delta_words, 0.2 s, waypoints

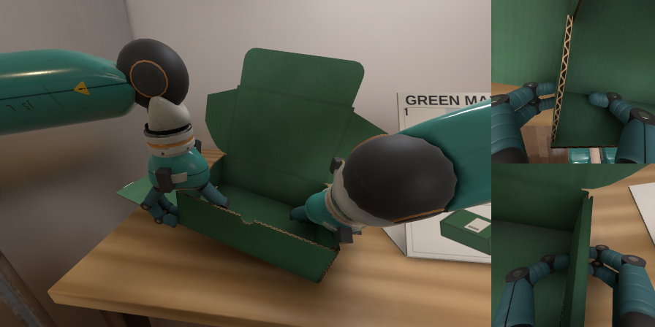R 148 248 282, 10 77 64, 98 2 -18, 6, tips 0 -11 130, 12 14 132, -12 10 130. L -96 220 249, 2 99 12, 99 -1 -15, 42, tips 0 30 129, 12 -30 131, -12 -29 131. Base. Head 8 23. Camera 271, 0 39 92, 100 0 0

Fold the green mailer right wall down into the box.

R right 21 down 6 near 4 tipaway 1 tipright 1 close 6t500511493i500488493m500496498 L right 44 down 2 near 8 tipnear 1 close 1t500500500i500501500m500500500 B500500500 E499500
